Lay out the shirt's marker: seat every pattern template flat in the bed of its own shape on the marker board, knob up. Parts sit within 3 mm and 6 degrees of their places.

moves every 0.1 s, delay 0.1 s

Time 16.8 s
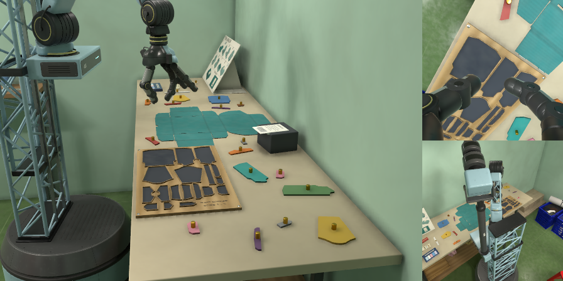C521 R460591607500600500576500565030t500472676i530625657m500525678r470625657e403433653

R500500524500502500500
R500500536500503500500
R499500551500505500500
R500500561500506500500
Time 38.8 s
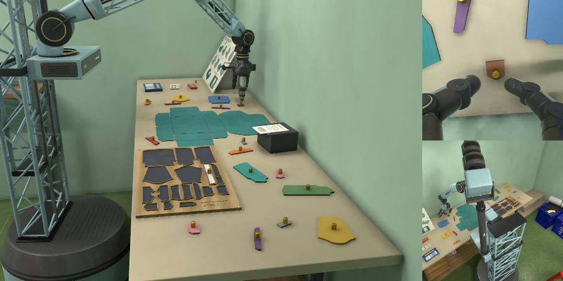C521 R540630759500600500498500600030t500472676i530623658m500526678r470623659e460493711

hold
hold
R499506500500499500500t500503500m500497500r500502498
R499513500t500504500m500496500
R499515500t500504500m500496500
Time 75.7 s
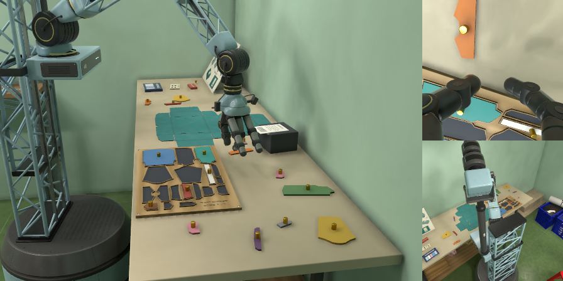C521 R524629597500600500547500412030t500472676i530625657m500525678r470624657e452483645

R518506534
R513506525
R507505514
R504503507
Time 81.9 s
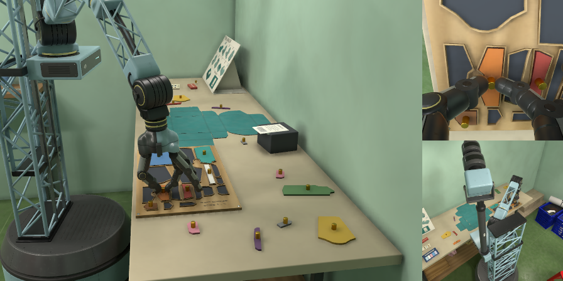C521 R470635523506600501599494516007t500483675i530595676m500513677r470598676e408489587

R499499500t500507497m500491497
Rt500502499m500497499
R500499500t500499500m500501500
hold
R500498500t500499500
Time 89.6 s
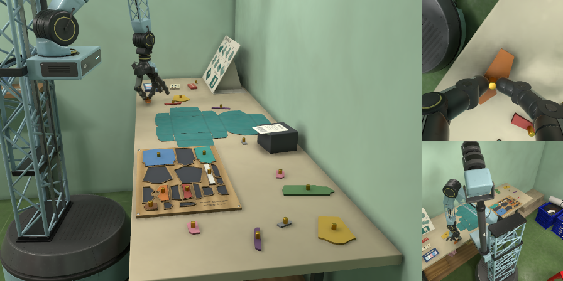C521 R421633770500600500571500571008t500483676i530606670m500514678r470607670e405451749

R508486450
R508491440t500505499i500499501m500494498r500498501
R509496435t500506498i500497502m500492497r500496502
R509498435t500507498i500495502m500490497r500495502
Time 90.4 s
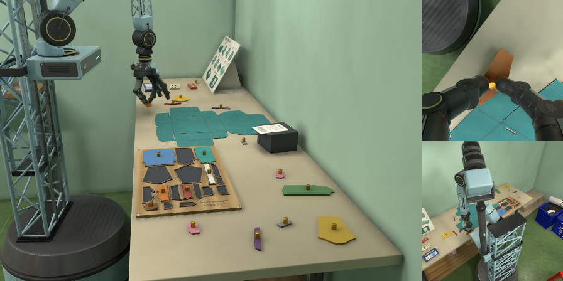C521 R430627723500600500570500571007t500483676i530598675m500514678r470597675e420443713

R517500448r500498501
R514500447
R511500446
R507500446
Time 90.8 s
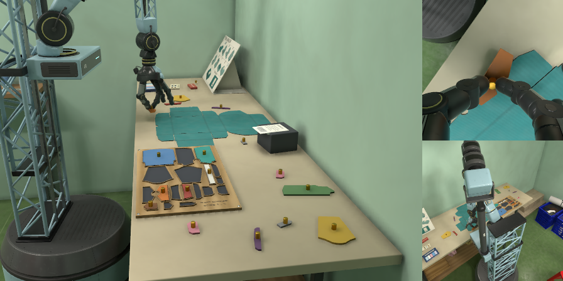C521 R437627701499600500570500572007t500483676i530595676m500513677r470595676e425443695

R505500446
R501499445
R498499445
R496500446500499499500
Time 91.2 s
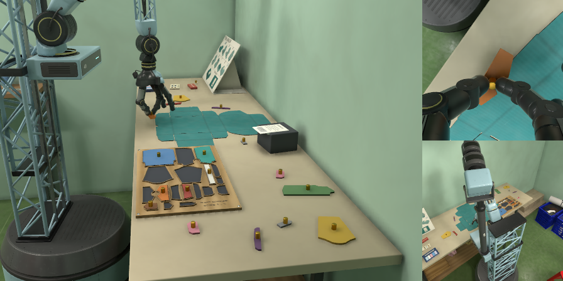C521 R438627682499600500570500571007t500484676i530595676m500513677r470595676e425443680

R499500446e494501459
R502500445499500500500e492502461
R506500437t500508497i500499500m500488495e490503457
R508500431t500509497m500487495e488504454
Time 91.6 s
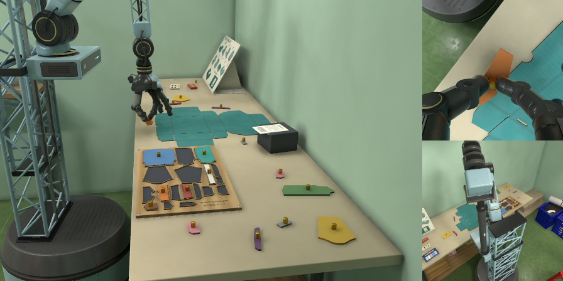C521 R438627658500600500569500572007t500484676i530595676m500513677r470595676e422444657

R509500434e488505457
R509499437e487506459
R509500436e486507460
R509500435500499500500e485509461
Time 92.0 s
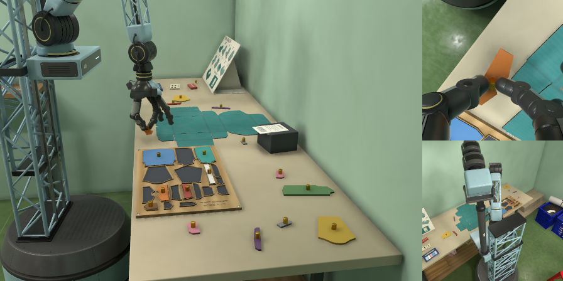C521 R442627631500600500569500572007t500484676i530594676m500514678r470595676e416446639

R509500436e485510463
R509499436e486511464
R509500436e487512465
R509500435e487514466
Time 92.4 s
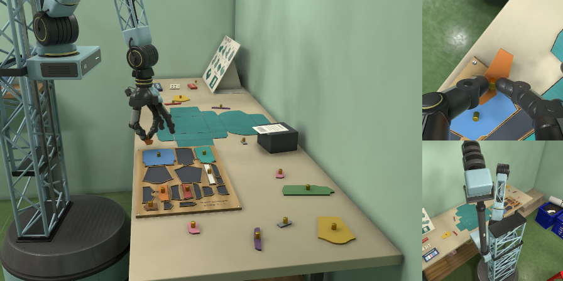C521 R446627608499600501569500573007t500484676i530594676m500514678r470595676e411449627

R509500436
R509500436m500488495
R508500436t500509496m500486494
R508500435t500508497m500488495
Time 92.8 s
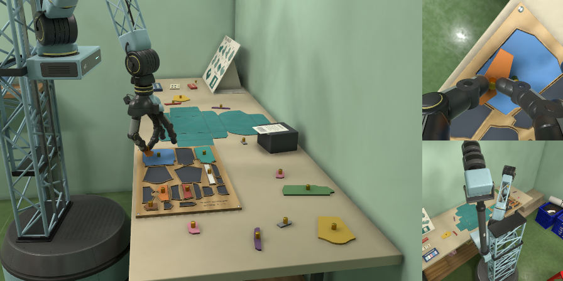C521 R450627578499600501569500573007t500484676i530594676m500514678r470595676e405458610

R509500436499499499500t500507497m500490496
R509500436t500506498m500491497r500499500
R509500436t500507497m500490496
R509501436499500500500t500506497m500491496
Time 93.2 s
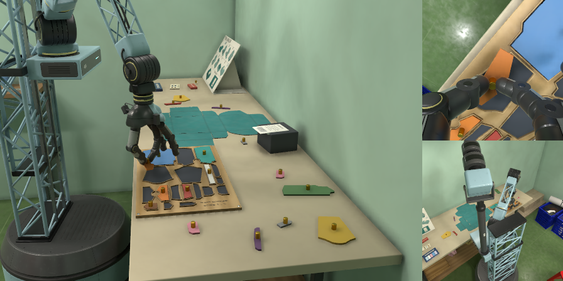C521 R454627551500600501568499573007t500484676i530594676m500514678r470594677e402468597

R509502441t500505498i500501500m500492497r500501499
R507504448t500504498i500503499m500493497r500504498
R505505460t500506498m500492497
R504505471i500501500m500490496r500502500
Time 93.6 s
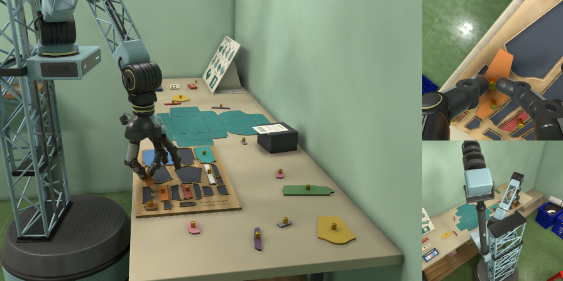C521 R457628530500600501568500573007t500483676i530596676m500514678r470595676e401477590

R503504483t500508497i500499500m500489495r500499501
R502503491t500505498m500493497
R500502497t500504499i500501499m500494498r500501500
R500500499i500504498r500503498
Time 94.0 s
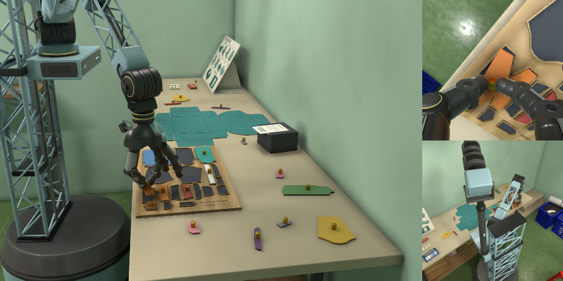C521 R458630522500600501568500573007t500483676i530595676m500514677r470596676e401484586

Ri500505498r500504498
Ri500505498r500504498
hold
R500500500500502500500
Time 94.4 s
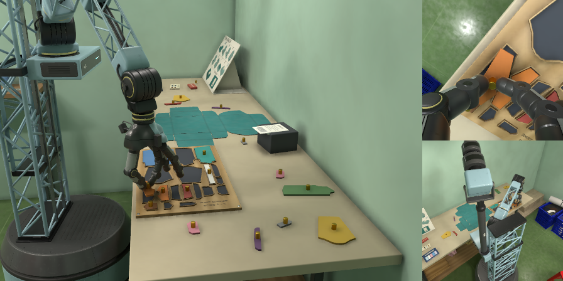C521 R459630521500600500568500573008t500483676i530601673m500514678r470601673e401484586

R500500501500505500500
R500500501500510500500
R500499502500513500500
R500499501500511500500t500505498m500493497r500501499
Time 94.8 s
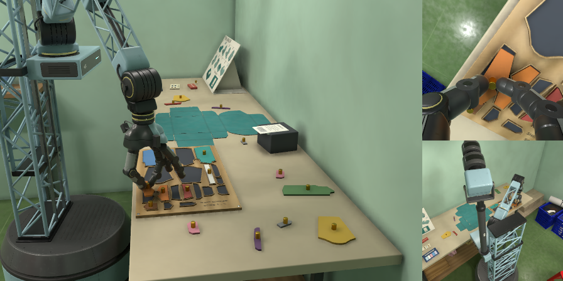C521 R459630522500600500577500564008t500483676i530602673m500514678r470602673e403483587

R499500501500507500500t500506498i500499500m500491497r500499500
R499504500t500505498i500496502m500492497r500497501
R500508501t500504498i500498501m500494498r500498501
R500509500i500501500r500501500
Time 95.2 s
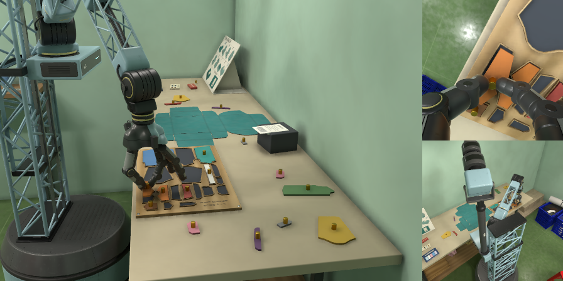C521 R458632522500600500580500559008t500483676i530599674m500514678r470600674e404484587

R500508500i500502499
R500506500i500502499r500502499
R500505501
R500504500
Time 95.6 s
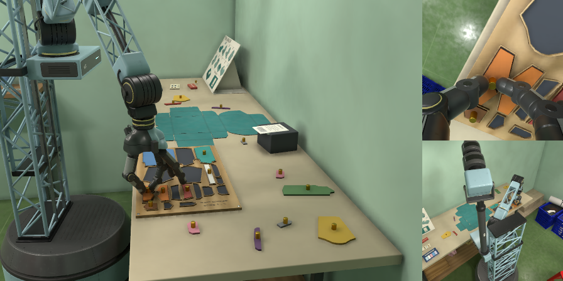C521 R458635522500600500580500560008t500483676i530601673m500514678r470602673e404486586

R500503500
hold
Rm500493497
Ri500499500m500494498r500499501
Rt500505498m500492497
Rt500504499m500495498
Rt500502499i500501500m500498499
R500500500t500499500m500501500r500501499
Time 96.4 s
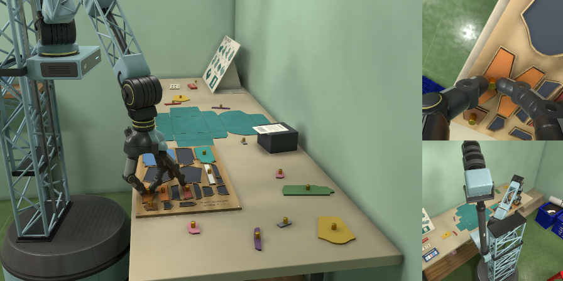C521 R458635522500600500580500560009t500483676i530602673m500515678r470601674e404486586

Rr500501499
R500499500t500499500m500501500
Rt500499500m500501500
R500498500t500497500m500502500
R500496501t500494500i500505497m500506500r500505497
R500494501t500491500i500514491m500509500r500513492
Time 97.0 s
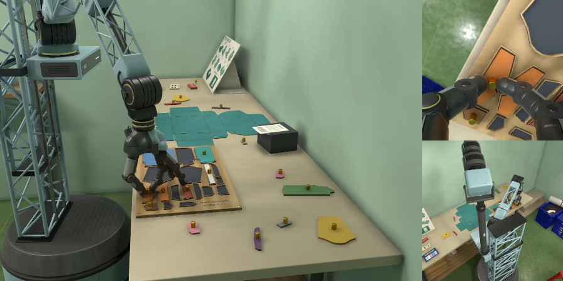C521 R458635522500600500580500560012t500481676i530602673m500516678r470602673e404486586

R500491505t500493500i500516489r500516490
R500489511i500516489r500515490
R500488525i500511492r500510492
R500488539i500507494
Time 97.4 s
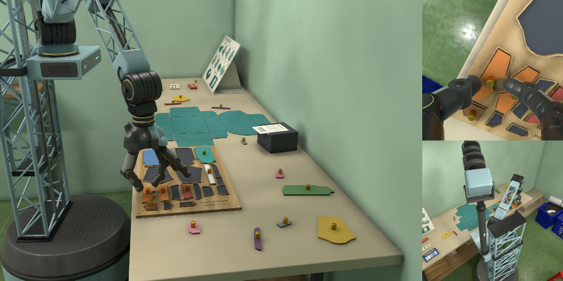C521 R458632524500600500580500560028t500473676i530617663m500524678r470618663e404483588

R500492554r500505496
R500495563i500502498
R499498568i500505496
R499499569
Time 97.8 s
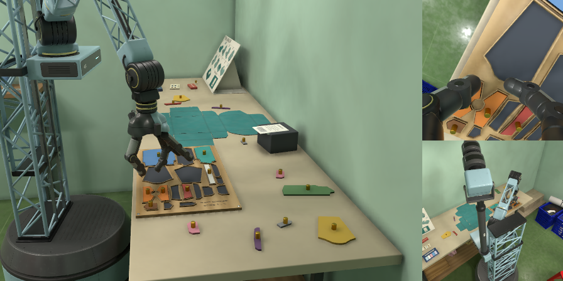C521 R458628547500600500580500560029t500473676i530621661m500525678r470624658e406468601

R499499569i500503497
R500499569
R500499569
R500500570
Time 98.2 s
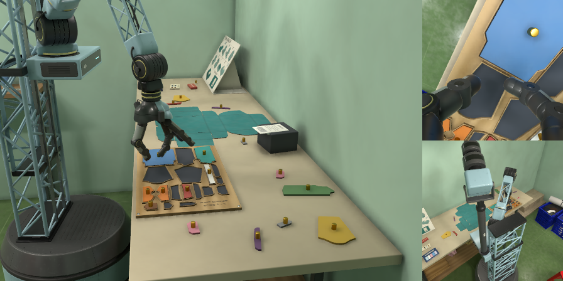C521 R458628576500600500580500559029t500473676i530624657m500525678r470625657e411458614

R500500569
R500500569
R499500569
R499500569
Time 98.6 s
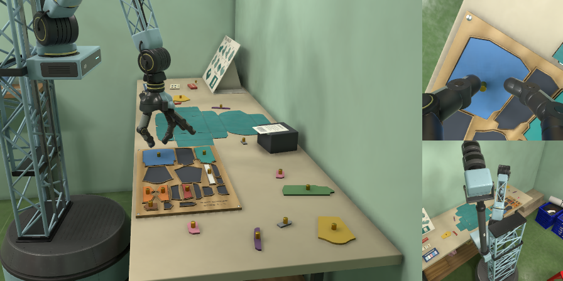C521 R457628604500600500580500559029t500473676i530625657m500525678r470625657e417452630

R500500569
R500500569
R500500569
R499499569
